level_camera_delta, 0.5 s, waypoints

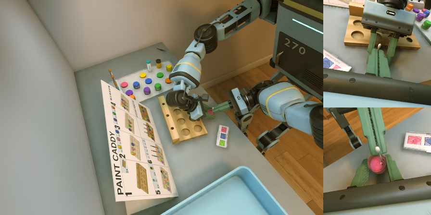R 177 663 442, 76 65 6, 7 1 -100, 35. L 191 624 432, -89 44 -8, -9 0 100, 1. Base. Camera 683, -7 80 59, 100 8 0

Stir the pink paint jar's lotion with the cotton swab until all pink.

R500500500500500500496 L490500503500500500499 B500500500
